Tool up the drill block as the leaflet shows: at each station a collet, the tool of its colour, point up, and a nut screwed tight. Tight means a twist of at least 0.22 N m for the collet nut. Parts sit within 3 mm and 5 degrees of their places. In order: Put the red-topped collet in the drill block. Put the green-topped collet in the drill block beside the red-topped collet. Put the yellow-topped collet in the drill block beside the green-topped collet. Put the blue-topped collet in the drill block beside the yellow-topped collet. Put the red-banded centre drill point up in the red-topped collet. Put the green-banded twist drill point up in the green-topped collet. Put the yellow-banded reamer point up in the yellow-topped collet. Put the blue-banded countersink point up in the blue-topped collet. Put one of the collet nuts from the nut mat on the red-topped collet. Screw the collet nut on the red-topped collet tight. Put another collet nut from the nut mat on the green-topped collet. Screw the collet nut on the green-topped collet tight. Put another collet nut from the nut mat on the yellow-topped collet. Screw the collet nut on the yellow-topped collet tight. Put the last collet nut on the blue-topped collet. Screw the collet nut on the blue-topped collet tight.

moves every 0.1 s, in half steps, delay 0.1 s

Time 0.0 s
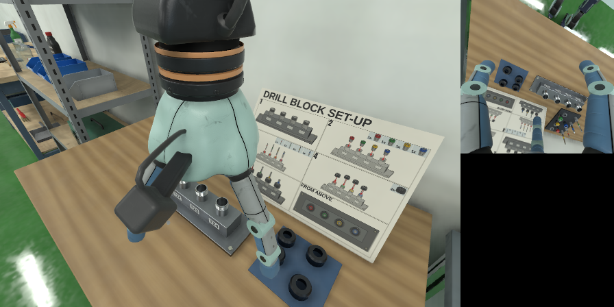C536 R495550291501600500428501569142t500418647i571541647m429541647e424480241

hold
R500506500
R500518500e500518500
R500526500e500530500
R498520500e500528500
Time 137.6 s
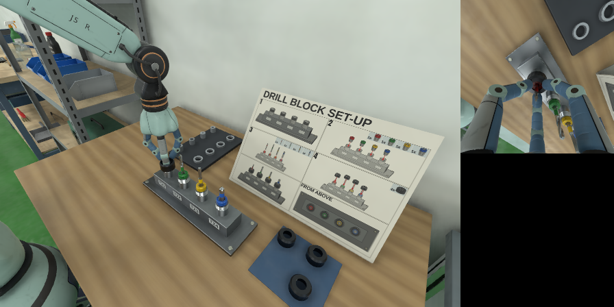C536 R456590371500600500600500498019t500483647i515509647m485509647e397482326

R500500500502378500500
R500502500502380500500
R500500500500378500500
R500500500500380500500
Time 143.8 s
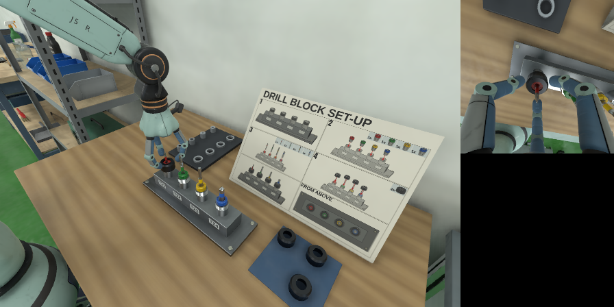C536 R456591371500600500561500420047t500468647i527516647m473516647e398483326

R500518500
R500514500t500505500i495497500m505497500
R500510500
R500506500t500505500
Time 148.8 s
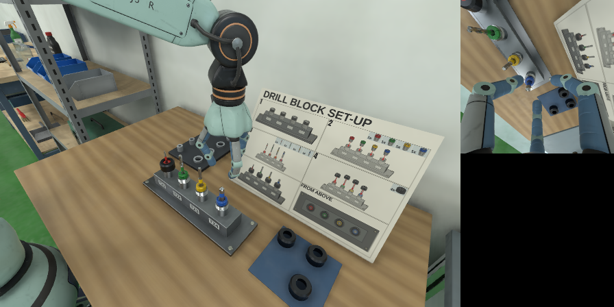C536 R504575343499600500600501494052t500466646i530517647m471517647e424493325

R591526449500434498500
R586536451500434498500
R580546456500436498500
R570558462500438498500
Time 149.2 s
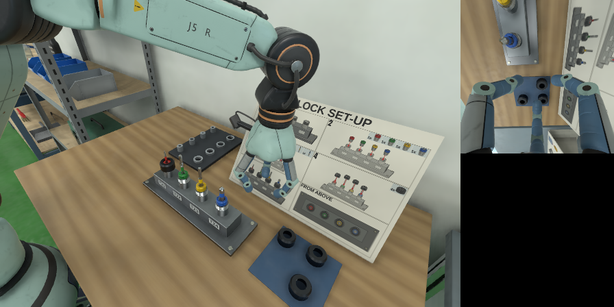C536 R523582331499600500591501542052t500466646i530517647m471517647e441504322

R556568469502442498500
R539574478502444498500
R523574487500450498500
R512564493500466498500
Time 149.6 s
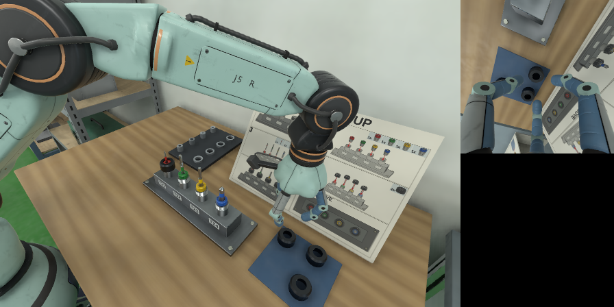C536 R534597325499600500565500576052t500466646i530517647m471517647e451514320

R504546498500482498500
R500526500500492498500
R500512502
R500504502
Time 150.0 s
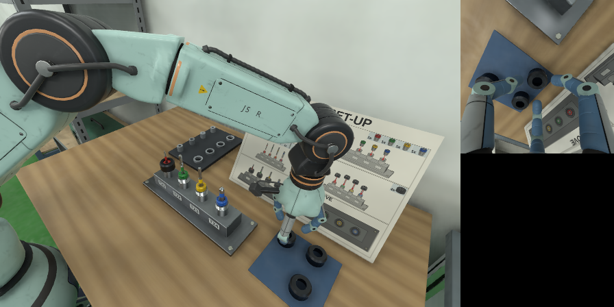C536 R535605325500600500555500584052t500466646i530517647m471517647e453517320

R500502500
hold
hold
hold
R500508500
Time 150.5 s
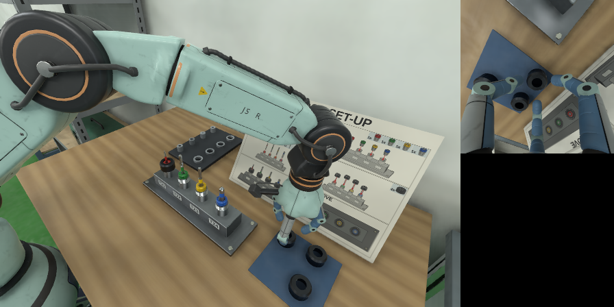C536 R535606325500600500555500584052t500466646i530517647m471517647e453517320

R498514498
R498522498
R500526500
R500524500
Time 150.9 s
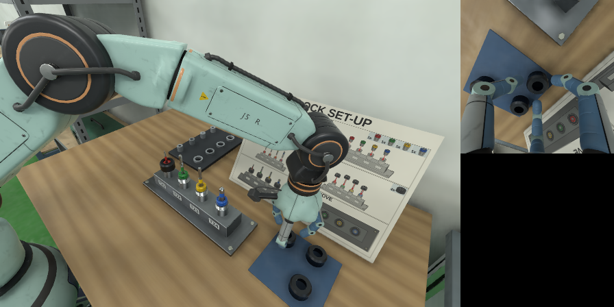C536 R535610324500600500555500584052t500466646i530517647m471517647e454518320

R500518500t500505500i496497500m504498500
R500512500t500510500
Rt500504500i495497500m504498500
R500502500t500505500i495498500m504498500
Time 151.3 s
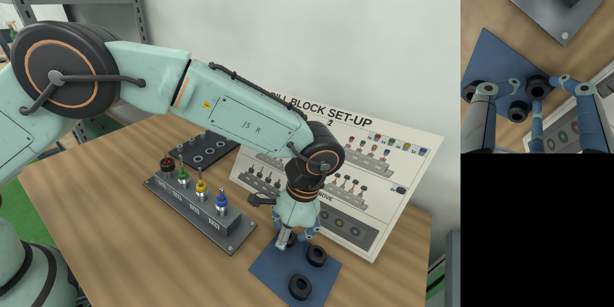C536 R535613324500600500555500584042t500472647i526515647m474515647e454519320

Rt500499500i495498500m504497500
Rt500502499i497498499m503498499
Rt500508497i491494496m509495496
R500498500t500514495i484491492m515492493
R500484500500496500500t500512496i485492493m514493494
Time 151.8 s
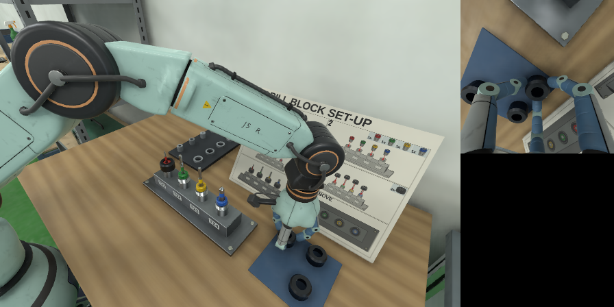C536 R535613324500600500555500584037t500473646i523513646m477513646e454519320

R498466500500490500500t500509497i489493495m510494496
R490444505500472500500
R481426511500452500500t500509497i489492495m511494496
R465420520500440500500t500511496i487491494m513493494
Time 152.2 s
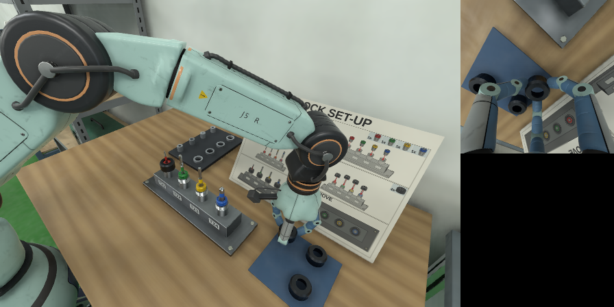C536 R534604325500600500541500591036t500474646i523514646m477513646e450513321

R451420527500434500500t500512495i485490493m515492493
R436428533500432500500t500513495i484490493m516491493
R424434538500428502500i484490492
R418442542500426502500m515492493
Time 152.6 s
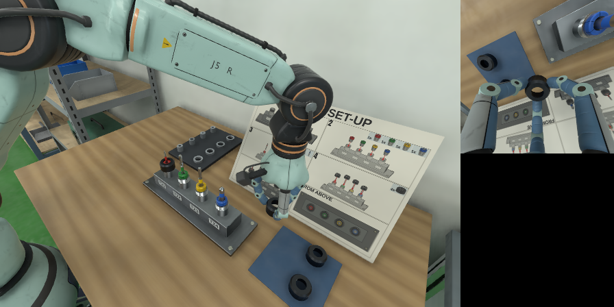C536 R522588331501600500493500600036t500474646i523513646m478513646e436500323

R414450545500426502500
R408456549500424502500
R406462549500424502500
R406464549500424502500
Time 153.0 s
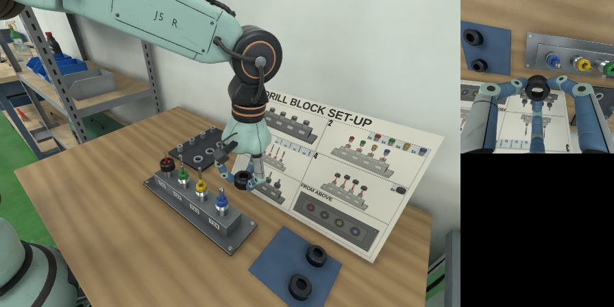C536 R503577341500600500440500580036t500474646i523513646m478513646e419490325

R408466549500426502500
R408466549502426502500
R408466549502428502500
R414476545500432502500
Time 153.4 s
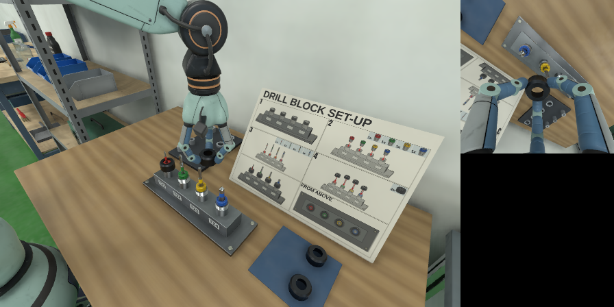C536 R483570352500600500407500536036t500474646i523513646m478513646e402483324

R426488538500442502500
R453508525502462502500
R479524513502480502500
R494524506
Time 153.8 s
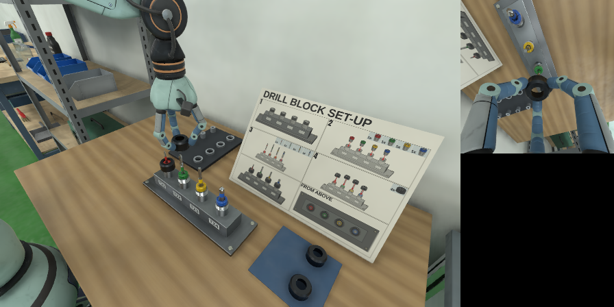C536 R470569359500600500400500500036t500474646i523513646m478513646e395481322

R500512502500498500500
R500504500
Ri485489493m514491494
hold
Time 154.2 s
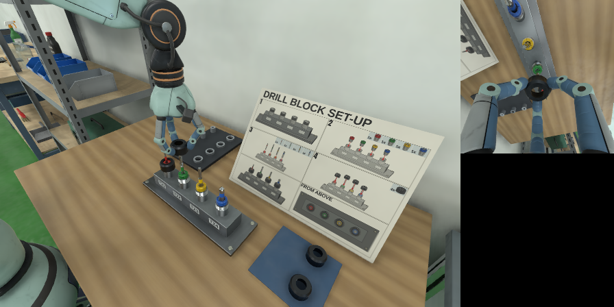C536 R469572359500600500400500498036t500474646i523513646m478513646e396482322

hold
R502508500
R502520498
R500536498
R500550500
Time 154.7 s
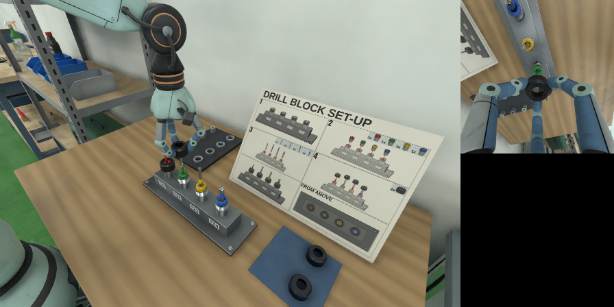C536 R470575359500600500400500498036t500474646i523513646m478513646e397482323

R500556500
R500556500
R500548500
R498538500
